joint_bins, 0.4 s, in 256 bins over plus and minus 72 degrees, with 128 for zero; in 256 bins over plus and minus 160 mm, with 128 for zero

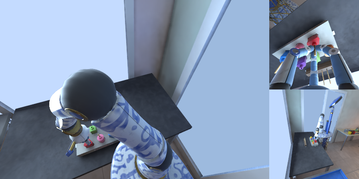R joints -52 23 -6 125 3 30 19, 321 268 127, 3 1 -100, 91 41 3, 4, tips 0 -9 146, 10 6 146, -8 4 146. Torso joints 580. Base. Camera 10 116 802, 59 -30 -75, -45 -89 0

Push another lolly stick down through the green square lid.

128 122 127 126 127 135 128 38 128 122 128 133 130 128 123 132 128 128 128 128 128
